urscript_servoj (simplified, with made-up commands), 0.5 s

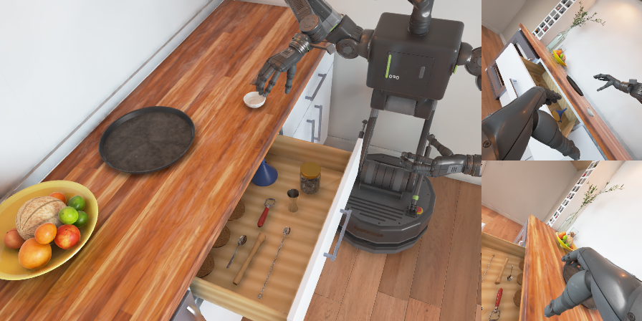R joints 4 131 23 122 -109 62 -95, 499 -348 451, 39 -17 -91, 82 -38 42, 95, tips 15 -8 124, 21 101 126, 4 103 126, -12 103 122, -27 98 106. L joints 40 41 -21 103 123 -60 29, 453 99 310, -49 -87 -4, -87 49 0, 96, tips 15 12 123, 21 -106 124, 4 -106 125, -13 -107 122, -28 -104 102. Torso joints 196. Camera 1492 74 1254, -60 -35 -71, -42 90 -9
right: servoj([0.0763, 2.2943, 0.4019, 2.1222, -1.9064, 1.0837, -1.6555])
right: rq_move(2)
right: set_thumb([0.015, -0.008, 0.124])
right: set_index([0.021, 0.101, 0.126])
right: set_middle([0.004, 0.103, 0.126])
right: set_ring([-0.012, 0.103, 0.122])
right: set_little([-0.027, 0.098, 0.106])
left: servoj([0.6960, 0.7184, -0.3729, 1.7912, 2.1538, -1.0445, 0.5059])
left: rq_move(0)
left: set_thumb([0.015, 0.012, 0.123])
left: set_index([0.021, -0.106, 0.124])
left: set_middle([0.004, -0.106, 0.125])
left: set_ring([-0.013, -0.107, 0.122])
left: set_little([-0.028, -0.104, 0.102])
set_torso([0.196])

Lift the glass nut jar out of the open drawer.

right: servoj([0.0795, 2.2938, 0.4010, 2.1270, -1.9142, 1.0885, -1.6455])
right: set_index([0.021, 0.102, 0.126])
right: set_ring([-0.012, 0.102, 0.122])
right: set_little([-0.028, 0.101, 0.104])
left: servoj([0.6539, 0.6964, -0.3527, 1.7720, 2.1898, -1.0589, 0.4587])
